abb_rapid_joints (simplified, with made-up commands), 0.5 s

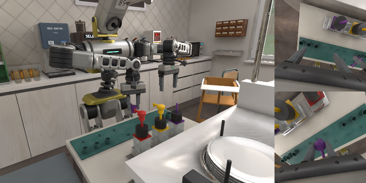R joints 93 22 -101 113 -91 80 -71, 350 -33 963, 0 0 -100, -31 -95 0, 32. L joints 87 50 -81 119 91 -97 71, 377 175 1031, 0 0 -100, 3 -100 0, 90. Torso joints 459. Base. Camera 977 -457 1279, -78 56 -30, 59 81 -2
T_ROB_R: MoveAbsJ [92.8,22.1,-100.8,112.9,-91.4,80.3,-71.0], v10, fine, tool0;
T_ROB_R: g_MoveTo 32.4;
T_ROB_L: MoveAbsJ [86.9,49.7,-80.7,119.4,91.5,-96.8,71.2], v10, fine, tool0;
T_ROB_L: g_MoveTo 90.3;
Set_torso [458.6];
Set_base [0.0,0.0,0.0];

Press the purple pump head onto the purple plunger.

T_ROB_R: MoveAbsJ [94.8,4.1,-95.2,82.7,-84.6,85.8,-93.4], v300, fine, tool0;
T_ROB_R: g_MoveTo 23.4;
T_ROB_L: MoveAbsJ [85.6,71.0,-80.3,127.4,92.4,-95.3,57.4], v300, fine, tool0;
Set_base [-0.1,0.0,0.0];
